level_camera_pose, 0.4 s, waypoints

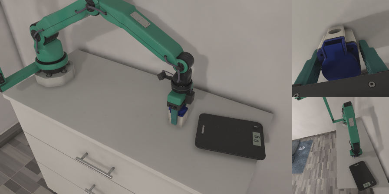R 110 647 695, 0 100 0, 50 0 87, 62. Camera 679, -1 63 78, 100 1 0
R527662424500600500550500587062

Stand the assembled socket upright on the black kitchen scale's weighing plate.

R529662423538590478550500587062
